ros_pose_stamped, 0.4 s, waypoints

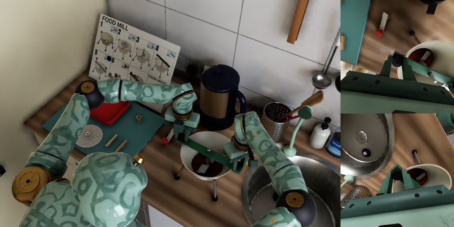R 538 -138 148, 0 1 -100, -84 54 1, 27. L 534 86 148, 0 0 -100, 24 -97 0, 27. Base. Camera -131 -329 1186, 53 37 -76, 56 -83 -1
right_pose: {position: {x: 0.5382, y: -0.1378, z: 0.1479}, orientation: {x: 0.482, y: -0.876, z: -0.004, w: 0.000}}
right_gripper: {position: 0.0268}
left_pose: {position: {x: 0.5343, y: 0.0857, z: 0.1477}, orientation: {x: 0.992, y: 0.123, z: -0.002, w: 0.000}}
left_gripper: {position: 0.0268}
base: {forward: 0.0000, left: 0.0000, turn_left: 0.000}

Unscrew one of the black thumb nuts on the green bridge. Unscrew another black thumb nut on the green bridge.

right_pose: {position: {x: 0.5387, y: -0.1378, z: 0.1483}, orientation: {x: 0.835, y: -0.551, z: -0.004, w: -0.004}}
right_gripper: {position: 0.0004}
left_pose: {position: {x: 0.5342, y: 0.0850, z: 0.1471}, orientation: {x: 0.820, y: 0.572, z: 0.000, w: -0.006}}
left_gripper: {position: 0.0004}
